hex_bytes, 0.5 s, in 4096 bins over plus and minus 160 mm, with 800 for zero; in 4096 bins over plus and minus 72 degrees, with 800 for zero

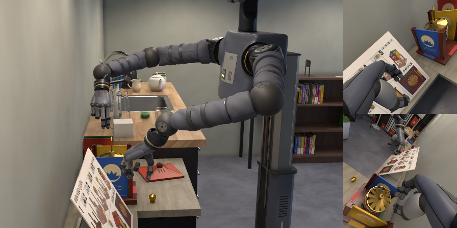R -253 446 1673, 0 100 -7, 12 -7 -99, 15, tips 15 32 124, 23 62 125, 6 62 125, -10 41 65, -22 39 59. L -99 531 1353, 3 99 13, 97 0 -26, 44, tips 15 -17 124, 23 -76 126, 6 -77 126, -10 -40 66, -22 -39 59. Base. Camera 735, 0 23 97, 100 -1 0

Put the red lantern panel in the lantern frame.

6D82438E681480280ED678008008008008008008008008008008008008008008008008008008008008008BA800800800800800800800800800800800800800800800800800800
